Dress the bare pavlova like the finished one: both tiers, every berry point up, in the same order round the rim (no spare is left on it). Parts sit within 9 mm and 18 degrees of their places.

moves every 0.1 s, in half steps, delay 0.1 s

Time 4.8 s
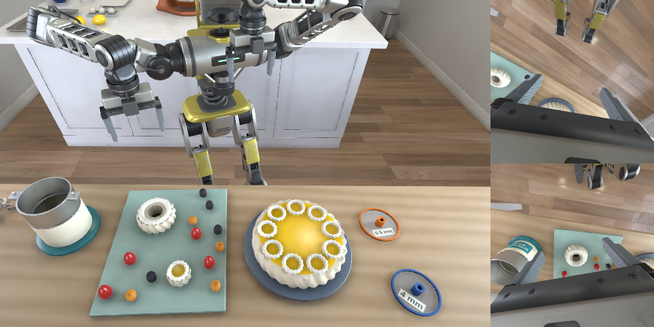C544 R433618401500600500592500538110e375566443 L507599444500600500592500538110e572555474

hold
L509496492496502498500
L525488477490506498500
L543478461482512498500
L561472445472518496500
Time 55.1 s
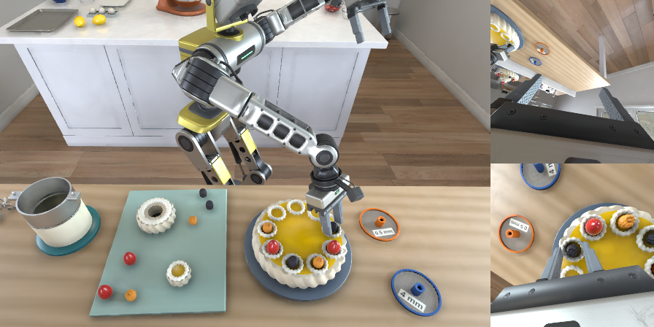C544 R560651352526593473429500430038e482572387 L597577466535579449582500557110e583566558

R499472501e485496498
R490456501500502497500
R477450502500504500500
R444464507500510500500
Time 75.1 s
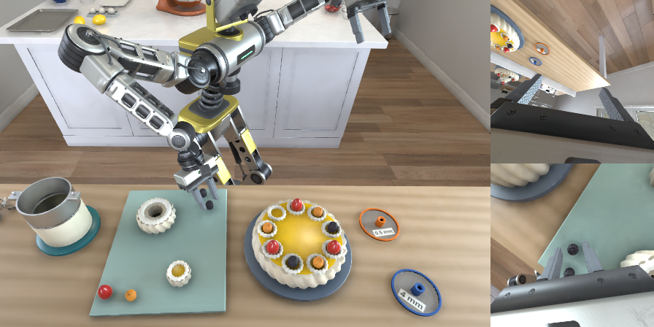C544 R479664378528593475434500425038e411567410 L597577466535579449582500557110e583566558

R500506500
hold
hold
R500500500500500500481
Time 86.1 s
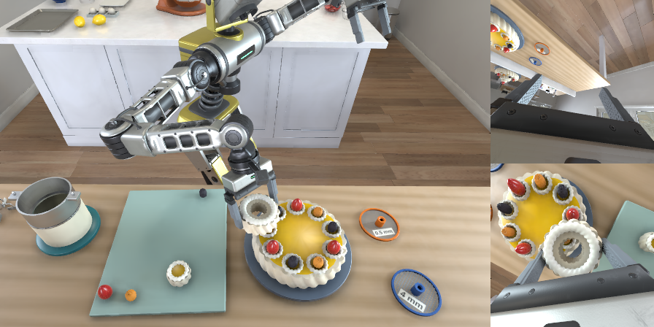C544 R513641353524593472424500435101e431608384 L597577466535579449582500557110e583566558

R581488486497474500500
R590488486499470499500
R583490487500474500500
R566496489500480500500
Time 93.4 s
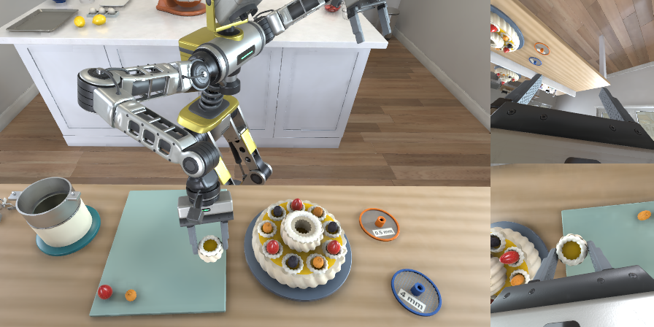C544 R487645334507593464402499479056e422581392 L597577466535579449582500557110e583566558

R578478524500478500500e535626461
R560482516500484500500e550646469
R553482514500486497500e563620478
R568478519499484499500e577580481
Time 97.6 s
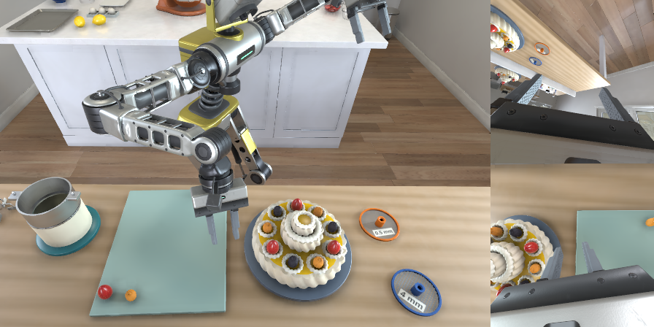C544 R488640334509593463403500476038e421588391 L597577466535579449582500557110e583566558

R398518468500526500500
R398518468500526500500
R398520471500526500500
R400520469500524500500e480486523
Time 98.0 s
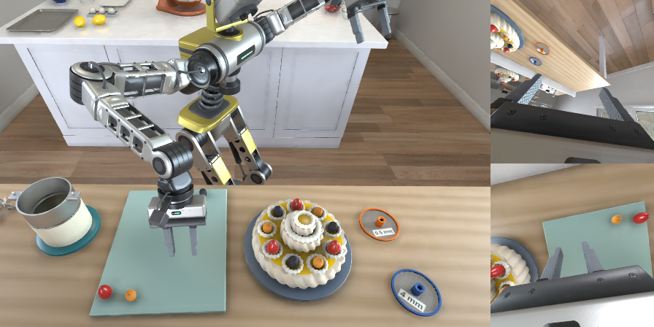C544 R465644327502593463400500497038e415579398 L597577466535579449582500557110e583566558

R400520469499524501500e484494518
R399518472499524501500
R399518472500522500500
R404520471500520500500
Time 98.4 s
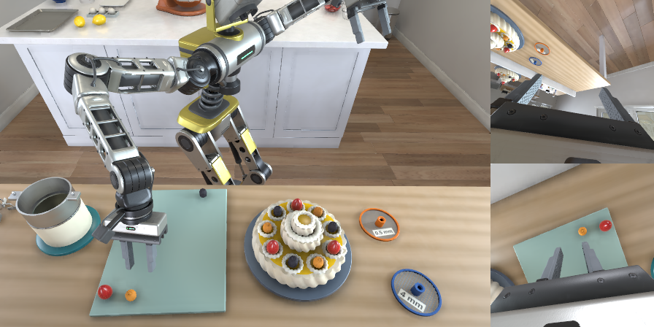C544 R445648321496593462401500513038e412577401 L597577466535579449582500557110e583566558

R415520474501518501500
R429518481501514501500
R450518486499510501500
R469516490499506501500
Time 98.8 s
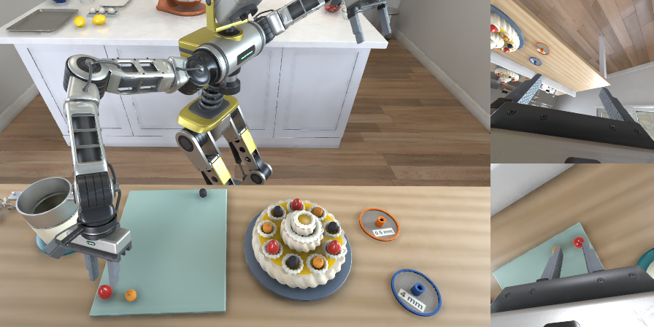C544 R427652316491593464403500525038e412579402 L597577466535579449582500557110e583566558

R488510495
hold
hold
R496518498
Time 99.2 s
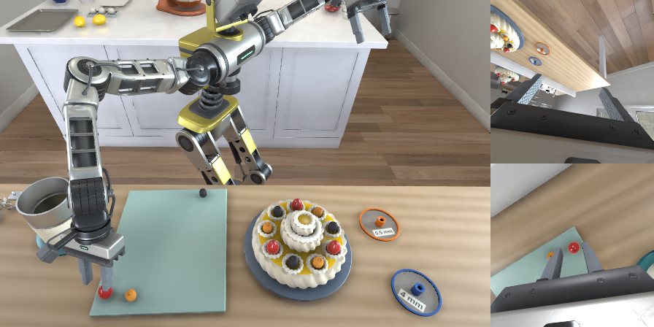C544 R425654315490593463404500526038e412580401 L597577466535579449582500557110e583566558

R494536497
R497542497501500499500
R500536500
R500526500
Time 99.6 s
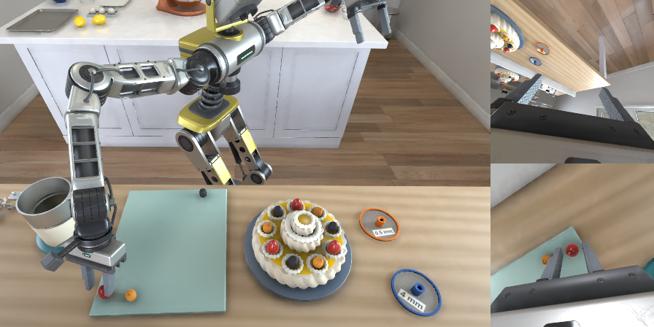C544 R424661315490593464404500526038e413582399 L597577466535579449582500557110e583566558

R500518500
R500510500
R500506500
hold
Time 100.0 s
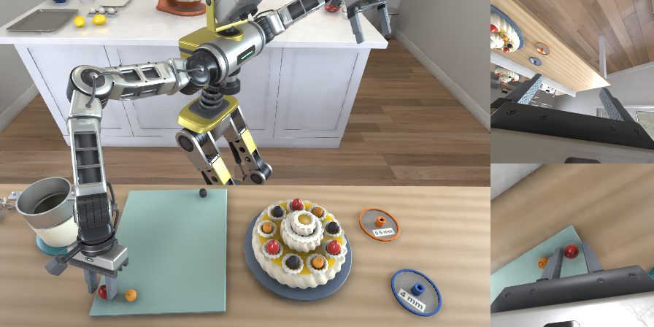C544 R424665315490593464404500526038e413583398 L597577466535579449582500557110e583566558

hold
R500500500500500500489
hold
hold
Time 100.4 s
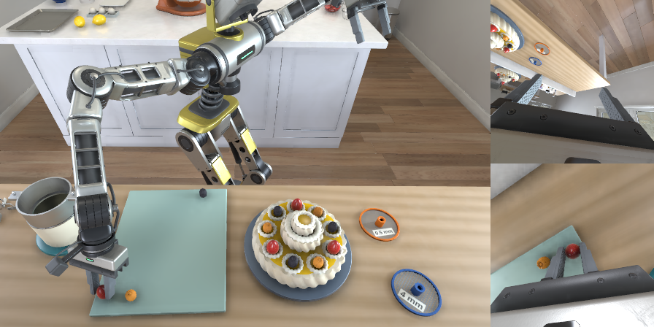C544 R424665315490593464404500526028e413584398 L597577466535579449582500557110e583566558

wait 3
R500486500
R501470501499500501500
R508452503499498501500
R522442507500494500500e489486515
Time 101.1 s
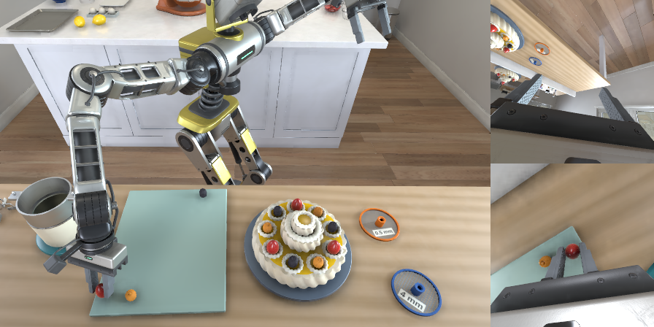C544 R424661315490593464404500526027e413581400 L597577466535579449582500557110e583566558

R550444514500490500500
R580452523500484500500
R595460528500480500500
R602470529500478500500
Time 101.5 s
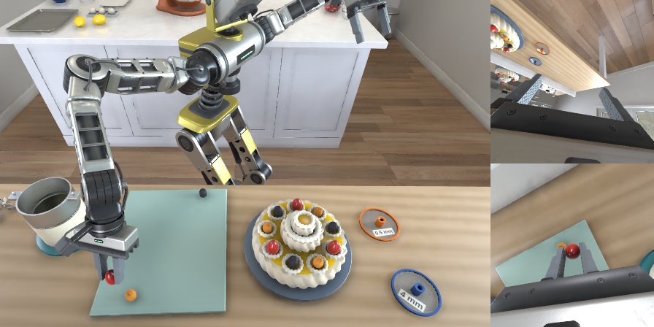C544 R438649319493592462401500517027e412577402 L597577466535579449582500557110e583566558

R602474529500476500500
R602476529501476499500
R603476531501476499500
R602476529500476500500
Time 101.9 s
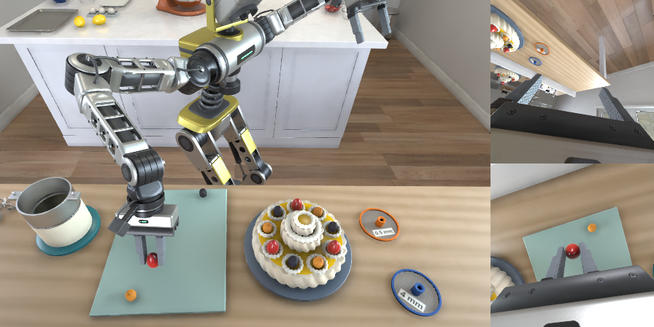C544 R458643324499592462400500501027e414577400 L597577466535579449582500557110e583566558

R602476529500474500500e521532470
R603474531501474499500e523546466
R603474531501474499500e533556459
R603476531500472500500
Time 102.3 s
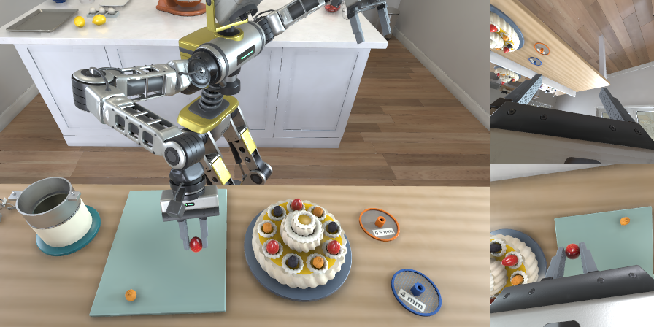C544 R481638331507593463402500482027e418584394 L597577466535579449582500557110e583566558

R598478528500474500500
R592478527500478500500e585626453
R595478528500478500500e607606463
R602472529499476499500e613570473
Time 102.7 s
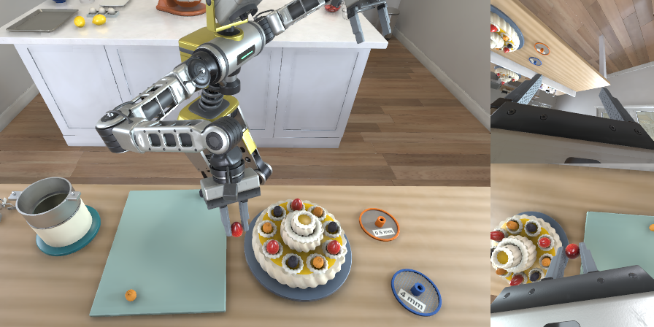C544 R502633338513593465407500463027e432606383 L597577466535579449582500557110e583566558

R605474532500478500500e602526481
R602474532500478500500e590496486
R592476527500482500500e574488492
R578484524500486500500e561482496
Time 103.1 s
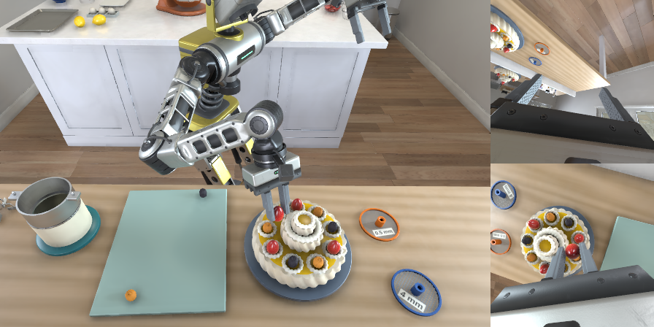C544 R528626345520593468416500446027e460613378 L597577466535579449582500557110e583566558

R557494519500490500500e540488499
R538502512499492499500
R521502505
hold
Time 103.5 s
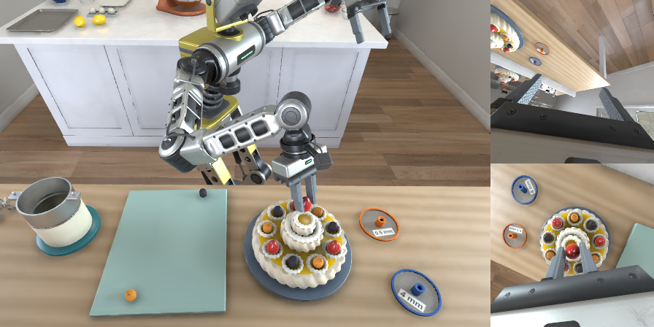C544 R539625348522593469420499440027e467612378 L597577466535579449582500557110e583566558

R500500500501500499500
hold
R500502500
R501516499
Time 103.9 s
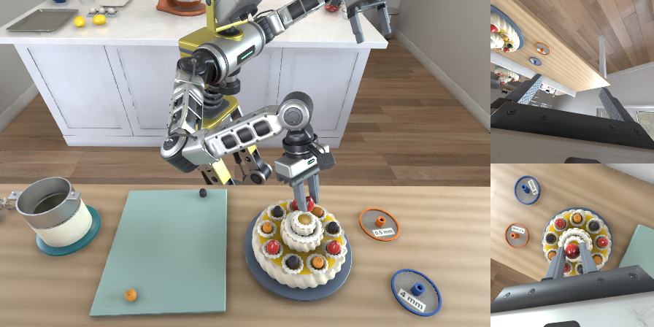C544 R539625348523593470420500440027e467612378 L597577466535579449582500557110e583566558

R502534496
R502540496
R500536500
R500528500
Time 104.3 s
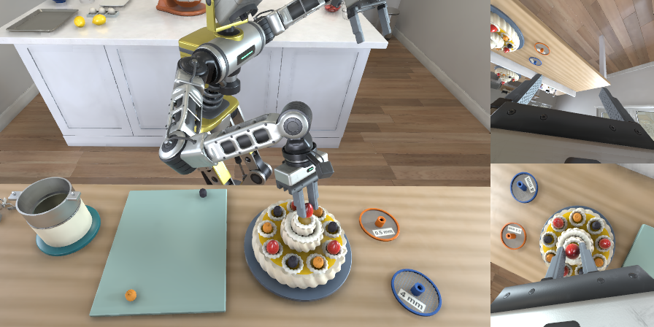C544 R540632348523593470420500440027e464615378 L597577466535579449582500557110e583566558

R500520500
R500514500
R500508500501500501511
R500504500
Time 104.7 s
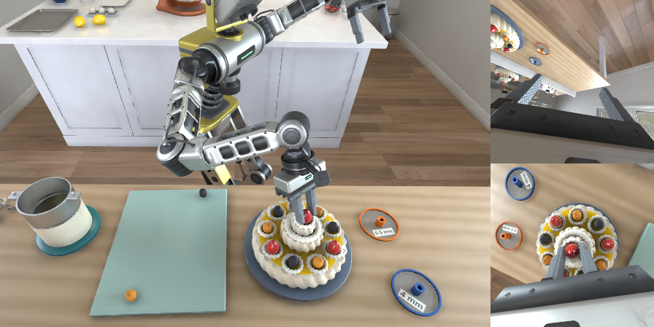C544 R540636348523593470420500440027e463616378 L597577466535579449582500557110e583566558

hold
hold
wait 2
R500488500
R499472501499500499500
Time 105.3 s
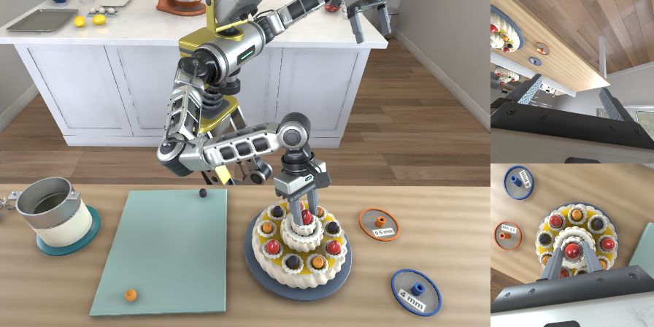C544 R540636348522593470420500440038e464615378 L597577466535579449582500557110e583566558

R498454504
R491444511
R474444534e482466495
R456450556e452458495
